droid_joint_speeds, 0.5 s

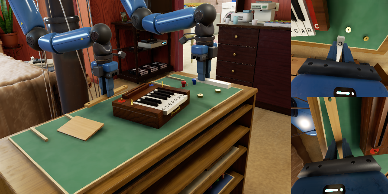R joints -37 13 89 0 -102 97, 427 49 68, 0 0 -100, 87 50 0, 21. L joints 18 30 71 0 -100 -1, 594 381 117, 3 1 -100, -29 96 0, 20. Torso joints 703. Base. Camera 1330 -206 423, -84 39 -38, 44 90 -5

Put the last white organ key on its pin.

[0.00, 0.00, 0.00, 0.00, 0.00, 0.00, 1.00, -0.10, -0.07, 0.12, 0.00, -0.03, -1.64, 1.00, 0.000, 0.000, 0.000, 0.000]
